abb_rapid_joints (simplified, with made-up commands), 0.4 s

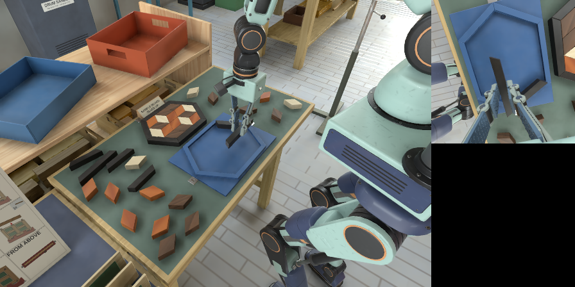R joints -12 39 13 130 -35 13 -51, 355 148 786, 1 2 -100, 96 30 1, 18. Torso joints 365. Base. Camera -96 584 1343, 56 -43 -71, -61 -79 0
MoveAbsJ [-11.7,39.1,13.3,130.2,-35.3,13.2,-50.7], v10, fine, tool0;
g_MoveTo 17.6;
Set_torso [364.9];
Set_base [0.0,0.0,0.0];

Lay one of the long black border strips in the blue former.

MoveAbsJ [-26.0,38.1,6.8,136.9,-34.2,6.1,-40.7], v200, fine, tool0;
g_MoveTo 12.9;
